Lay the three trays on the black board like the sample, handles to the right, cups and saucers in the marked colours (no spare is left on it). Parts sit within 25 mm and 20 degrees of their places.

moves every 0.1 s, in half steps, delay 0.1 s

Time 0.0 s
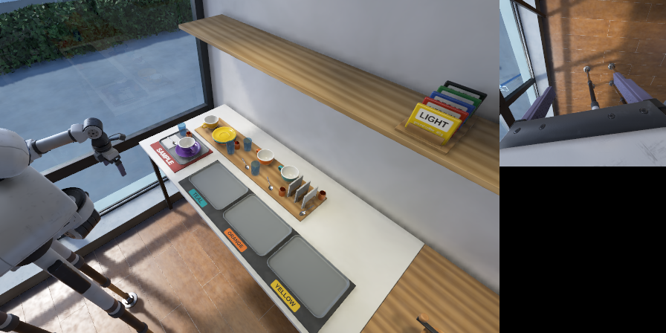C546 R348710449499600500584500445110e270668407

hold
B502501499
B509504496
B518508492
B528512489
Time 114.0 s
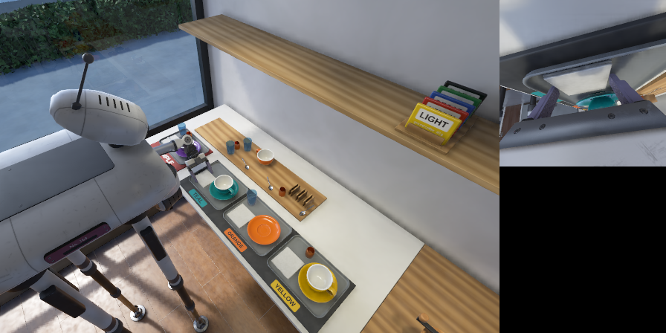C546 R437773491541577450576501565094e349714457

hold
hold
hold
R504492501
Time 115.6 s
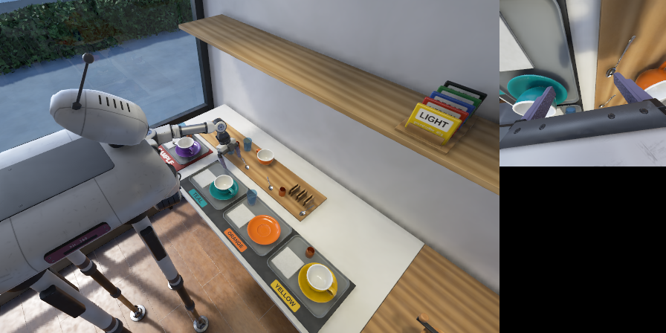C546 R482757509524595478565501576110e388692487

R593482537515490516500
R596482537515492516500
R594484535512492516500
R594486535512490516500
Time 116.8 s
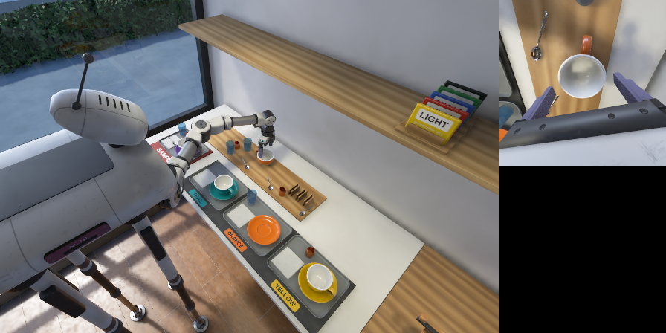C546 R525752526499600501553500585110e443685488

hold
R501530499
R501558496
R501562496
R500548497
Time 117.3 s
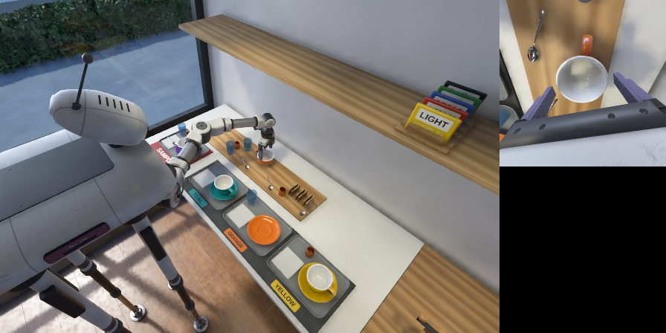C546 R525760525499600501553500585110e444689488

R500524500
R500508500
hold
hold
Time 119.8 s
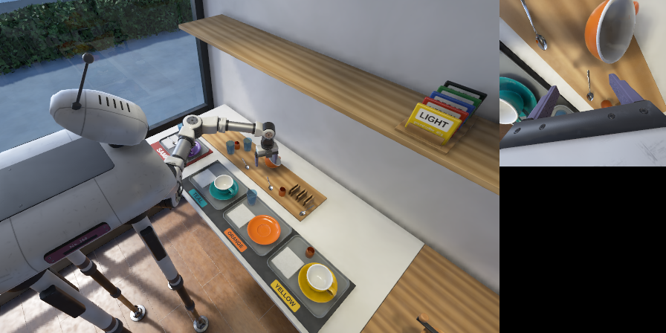C546 R523750497498600502597501526094e434680489

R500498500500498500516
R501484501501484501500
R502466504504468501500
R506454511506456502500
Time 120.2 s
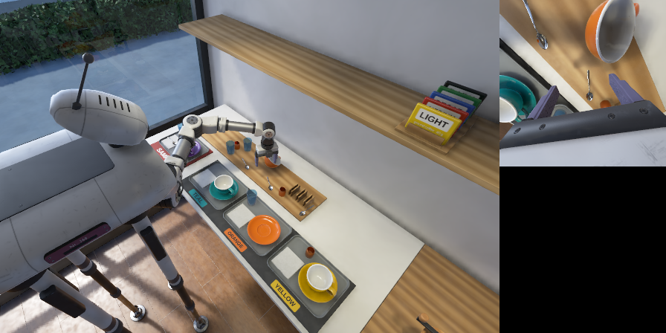C546 R523747497498600502594501534098e435678489

R512454516507448504500
R523468528507444504500
R528486538506444505500
R532504542506446505500
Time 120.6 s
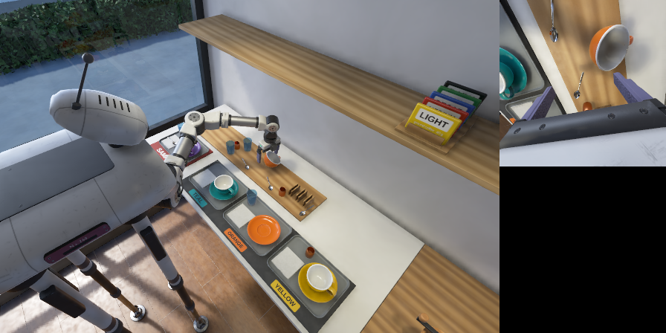C546 R527739502494600506574500567110e442673486

R532516542506446505500
R529526539505446507500
R528530535503446505500
R526534534503448505500
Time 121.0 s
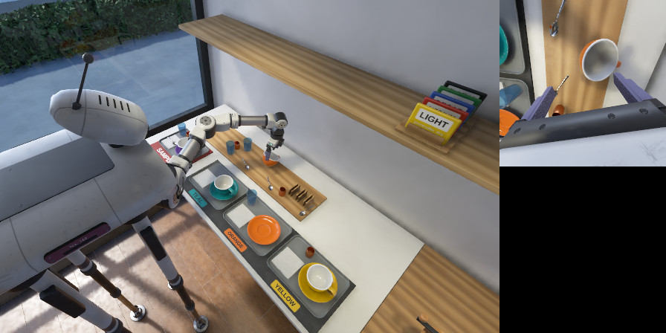C546 R533743511487599506541500591110e456678482

R523532531503452505500
R518528524503460505500
R514522518502470504500
R508512509501484501500
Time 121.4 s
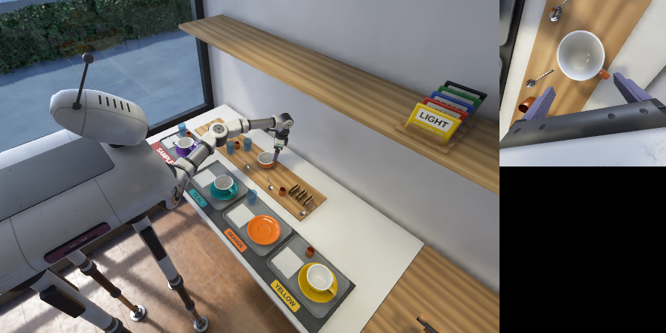C546 R538749517482598503508499600110e468685477

R503504503
hold
hold
hold
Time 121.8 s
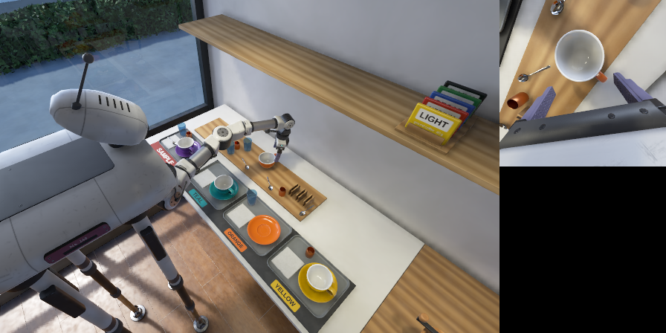C546 R539750518482598502504498600110e468685476

R486502501500490494500
R470504503501480487500
R458504505502474483500
R456506504500472482500
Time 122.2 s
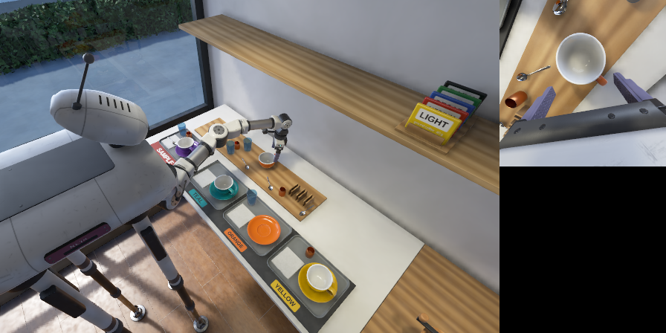C546 R534751518488599502494498600110e456683483

R462506504500476484500
R472504502501482487500
R484502500501490493500
hold
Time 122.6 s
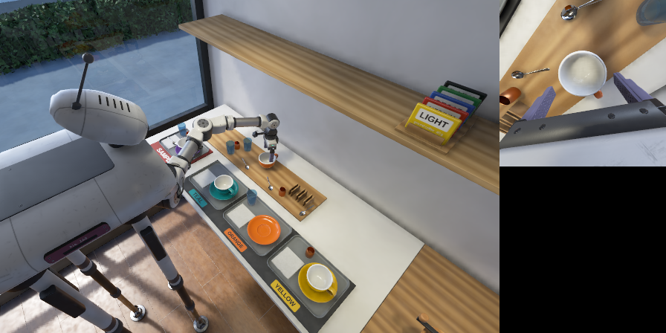C546 R527752519498600501478498598110e443681488

hold
hold
R500500500
hold
hold
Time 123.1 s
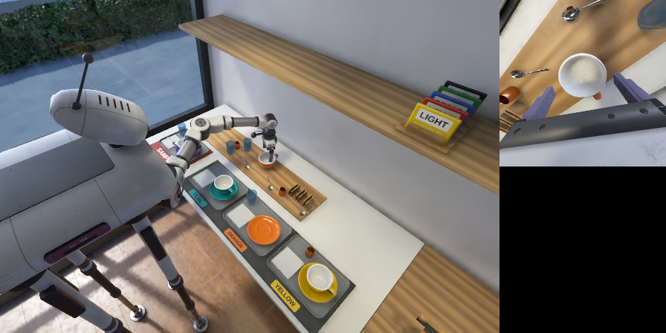C546 R527752519499600501477498597110e443681488

R500530500
R500558500
R500562500
R500546500
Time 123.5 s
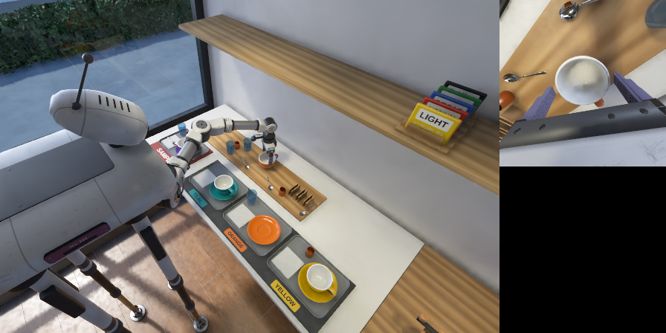C546 R527760519498600501478498597110e443684488

R500524500
hold
R500500500
hold
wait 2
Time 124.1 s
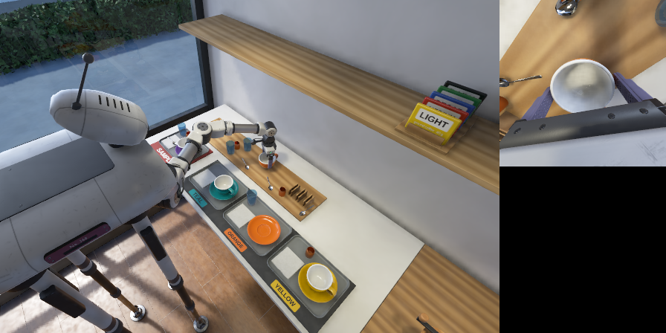C546 R527764519498600501478498597110e444688488

R500500500500500500484
hold
hold
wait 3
R500486494500504500490
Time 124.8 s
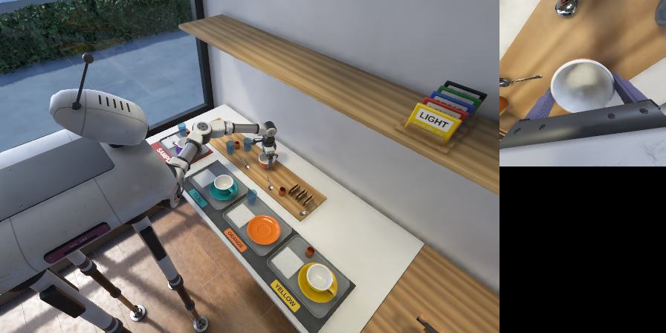C546 R527764519498600501478498597102e444688488

R499462480500512500500
R496446456500520500500
R493446430500528500500
R492454410500534500500
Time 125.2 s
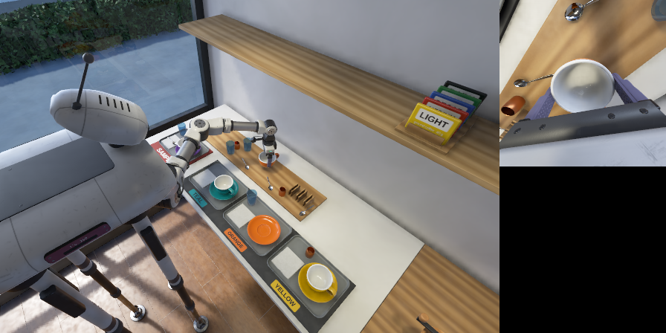C546 R526755510499600502492498600101e440681489

R491464401500536500500
R491470399499536501500
R491476396497536500500
R491478396499536499500
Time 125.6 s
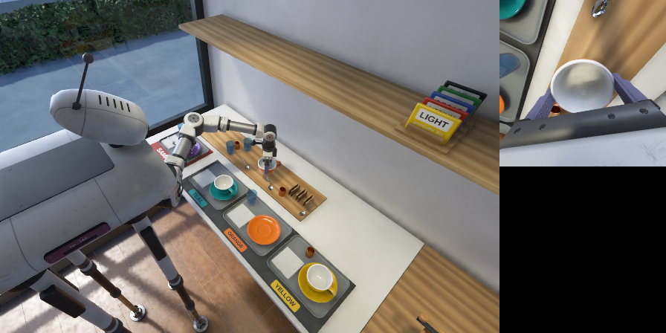C546 R524749488499600502519499598101e435675488

R491480396500534500500
R491480396499534501500
R491482396499536501500
R491482399500536500500
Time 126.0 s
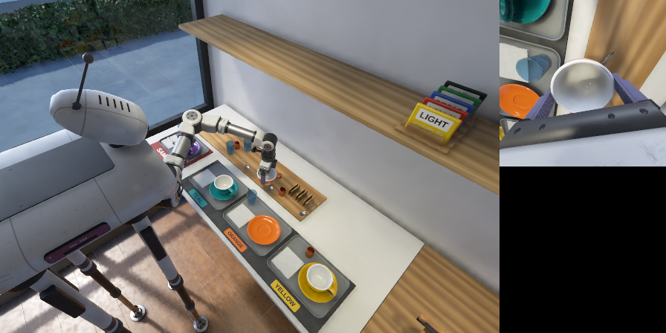C546 R522745465499600502544499590101e436671487

R491482399499536499500
R491482396499534499500
R491484396500534500500
R489486397499536501500
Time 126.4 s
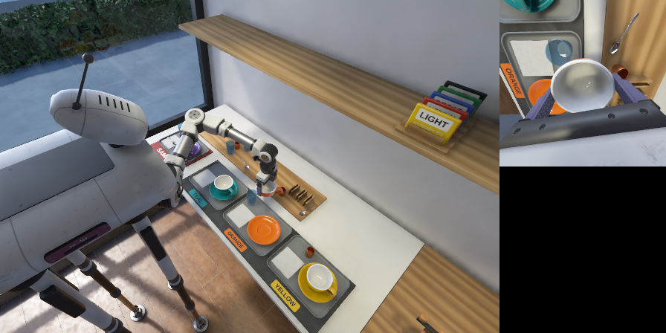C546 R521742446500600502563499578101e440669486

R489492397499536501500
R492502397500534500500
R492514397500534500500
R492532407499534499500
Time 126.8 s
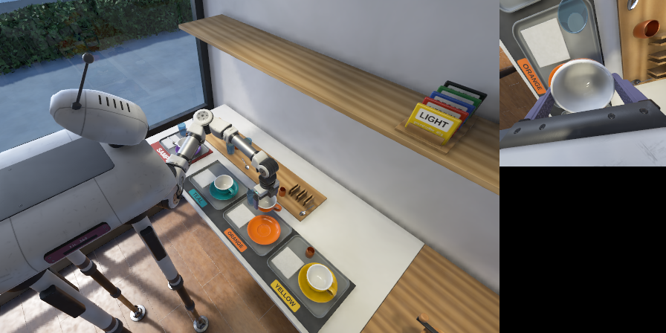C546 R519742423500600502581499558101e450667482

R492554421499534499500
R495568442499532501500
R498574469499526501500
R499562489500516500500
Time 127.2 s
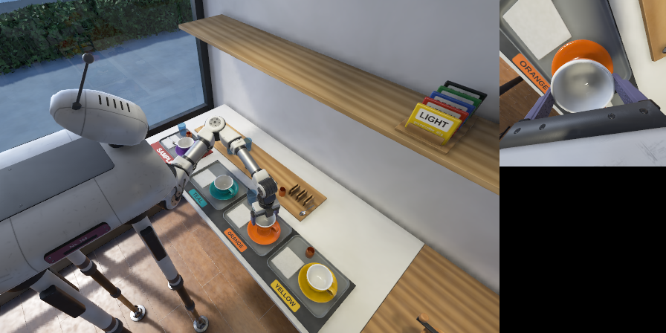C546 R518756408500600501594500534101e465675477

R500542497
R500522500500502500500
R500508500
hold
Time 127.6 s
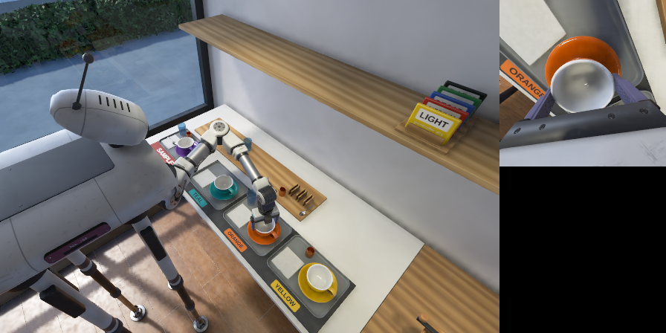C546 R518762407500600501595500531101e466678477

hold
R500500500500500500510
hold
hold
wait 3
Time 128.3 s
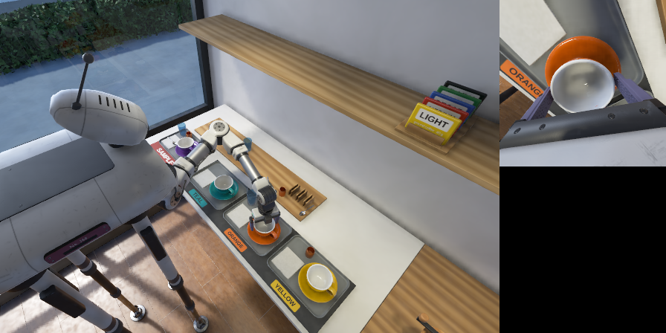C546 R518762407500600501595500531110e466678477

R500484500
R501454501
R503430508
R508422521
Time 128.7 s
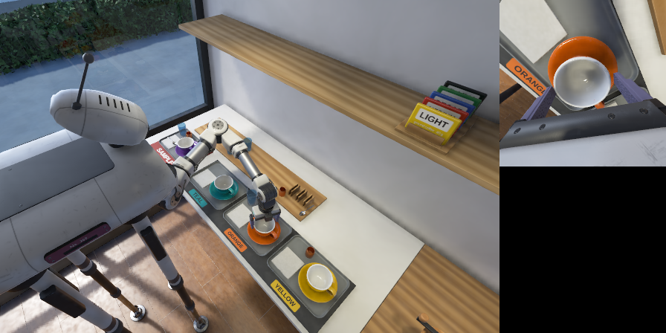C546 R518756408500600501595500531110e465676477

R518440540500496500500
R529474561500490500500
R537502576500486500500
R544518587500484500500
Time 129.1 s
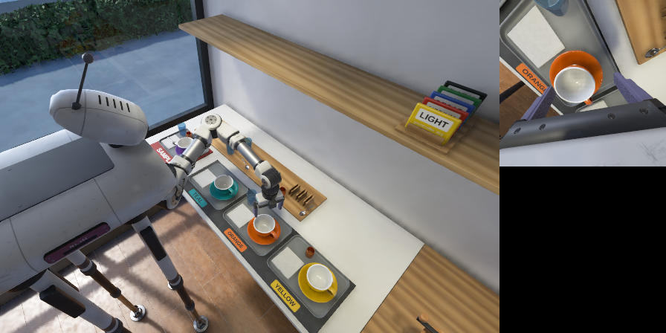C546 R523746418500600501593500536110e459670479

R545522591500482500500
R545522594500480500500
R547520592500480500500
R547520592500480500500
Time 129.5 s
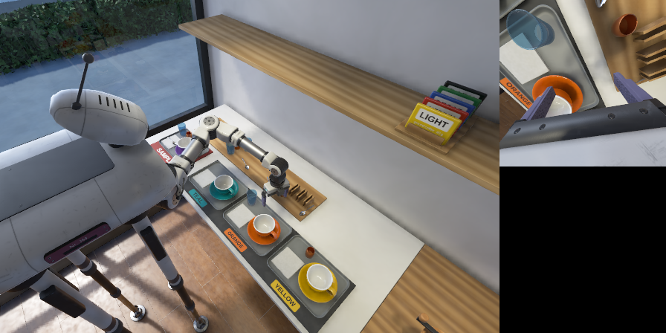C546 R534751440499600501587500550110e456675482

R544522589501480499500
R542520588501480499500
R539518577501484499500
R531514562501488499500
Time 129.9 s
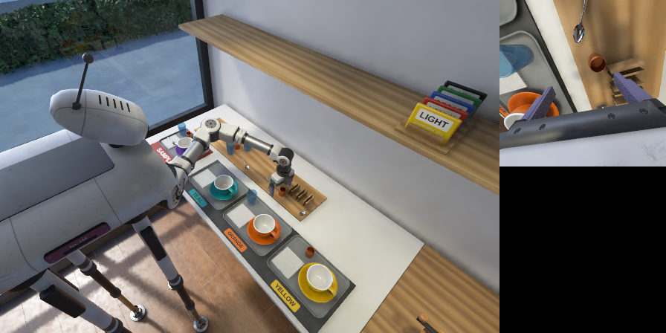C546 R542755457499600501579500561110e456679482

R521508540500492500500
R508504518
hold
hold
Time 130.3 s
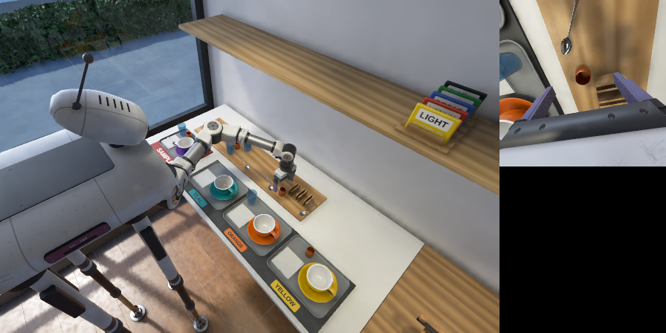C546 R545756464499600501576500565110e458681482

hold
hold
R501522499501500499460
R501546499501500499460
R501556499500500500460
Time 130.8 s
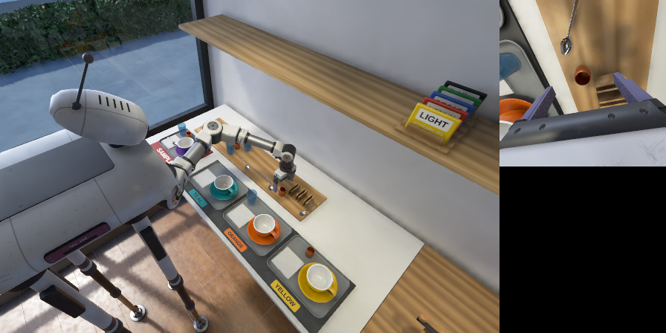C546 R545760464500600502576499565110e458684482

R501552499
R500544500500500500460
R500532500500500500472
R500516500
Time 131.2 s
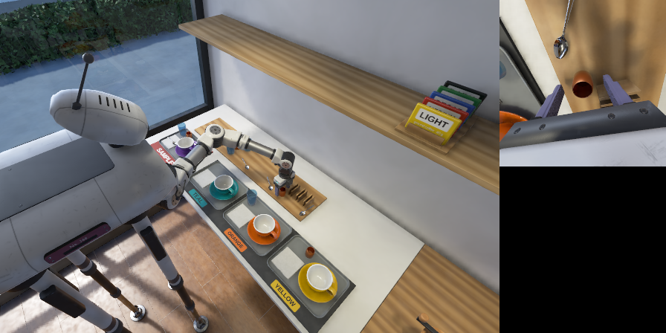C546 R545770464500600501576500565060e460689482

R500504500
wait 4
R500500500500500500479
hold
hold
hold
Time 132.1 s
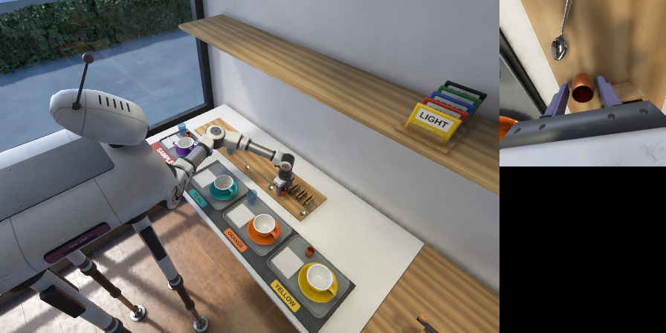C546 R545771464499600501576500564054e460689482

hold
hold
hold
R500500500500500500494
R497484497
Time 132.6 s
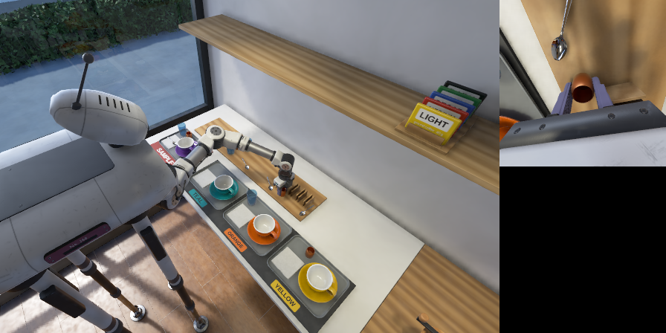C546 R545771464499600501576500564037e460689482

R490458491
R473438479500506500500
R452436463500514500500
R439442451500522500500
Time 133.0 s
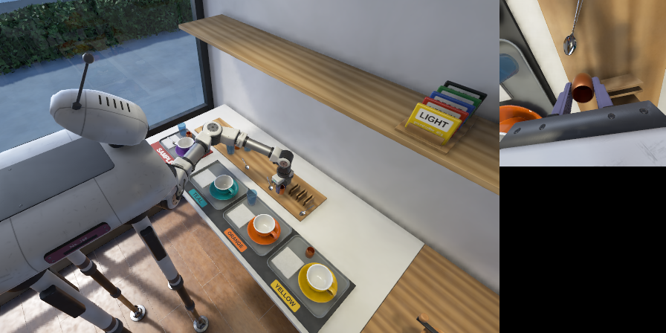C546 R540760459500600502579499561037e455681483

R430452443500528500500
R425466439500532503500
R424484438500532503500
R431514445499530501500
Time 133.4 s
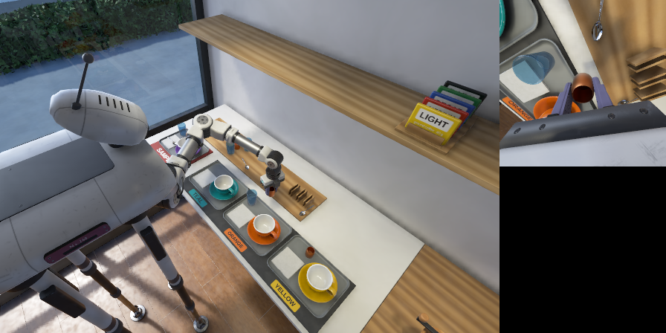C546 R524753446500600502591499542037e445674486

R446548455499530501500
R464568471499528501500
R481574483499524501500
R493562493500518500500
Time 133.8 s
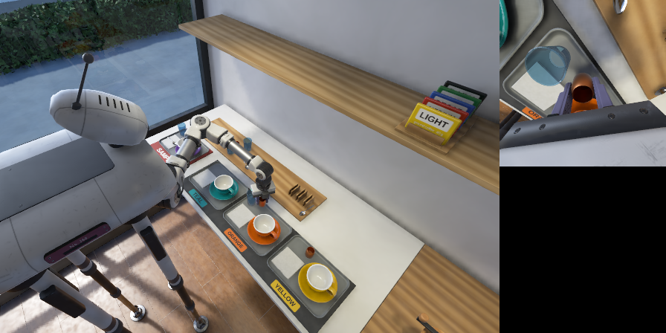C546 R516765439499600501597500522037e444680487

R499542499
R500522500500502500500
R500508500
R500502500
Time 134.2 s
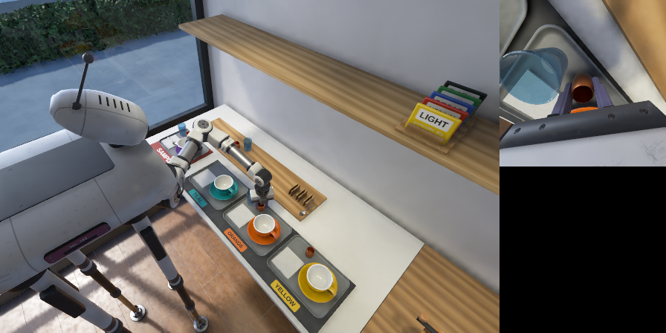C546 R515771439499600501598500518037e445683487

hold
hold
R500502500500500500515
hold
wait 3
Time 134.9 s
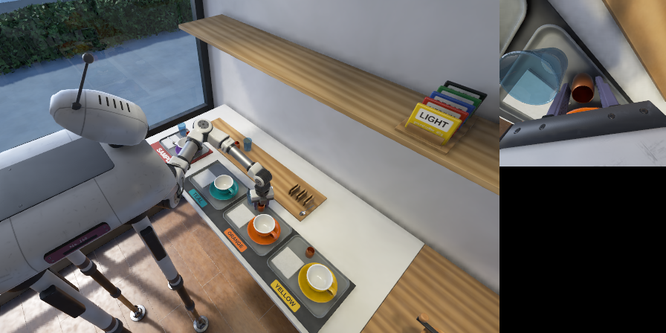C546 R515772439499600501598500518052e445683487

hold
R500482500
R500450500500502500500
R499420501e480462501
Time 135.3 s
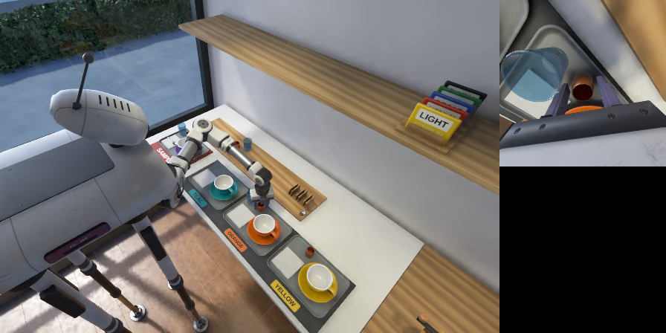C546 R515769439499600501598501518052e445683487

R499402501e476454500
R502394504500502500500
R502392507
R504396511500502500500
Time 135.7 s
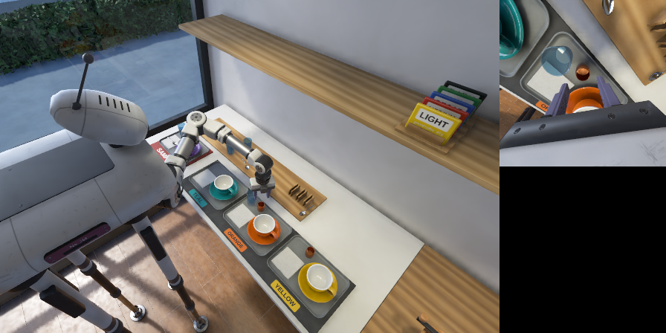C546 R516744440500600502599500517052e440670486

R507404517499502501500
R509428529499502501500
R514464544
R521500564500502500500
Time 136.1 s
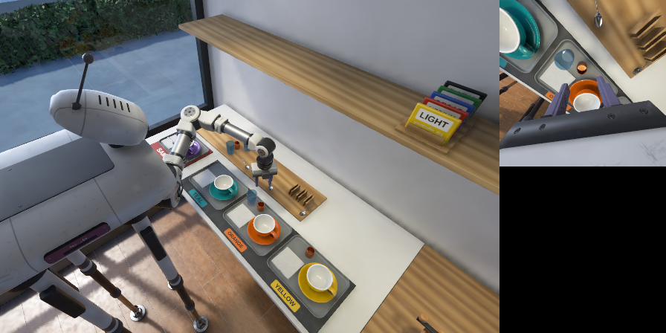C546 R518729446499600501599500515052e436664485

R529524582
R533536593
R531538597500502500500
R531542594
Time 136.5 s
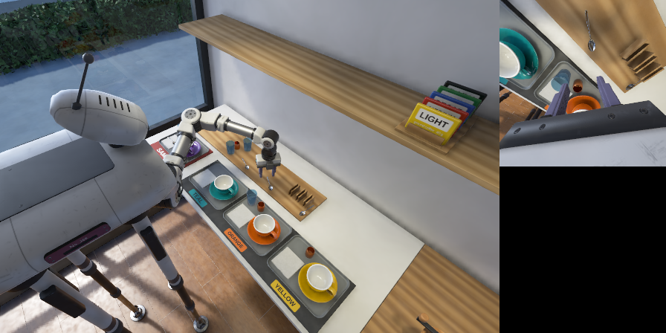C546 R523734463499600501599501515052e436669487

R529546587
R526560571503502500500
R517580547
R510586525
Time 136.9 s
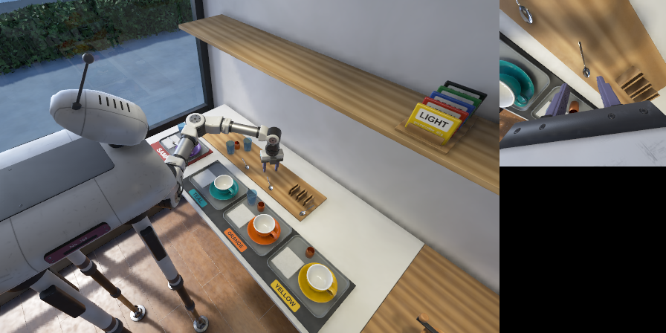C546 R529746480499600501599501513052e439676488

R504574511
R500548503
R501520499
hold
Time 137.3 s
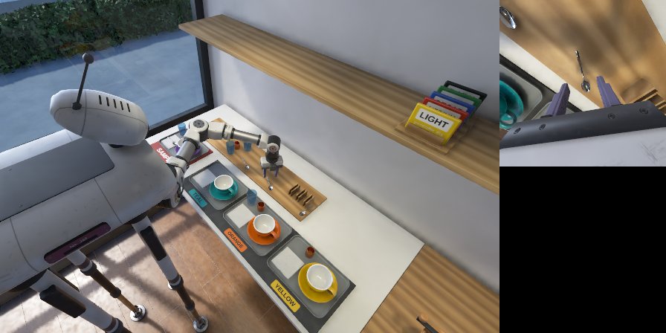C546 R529759482499600502599501513052e441685489

hold
hold
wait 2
R500522500500500500466
R499546499
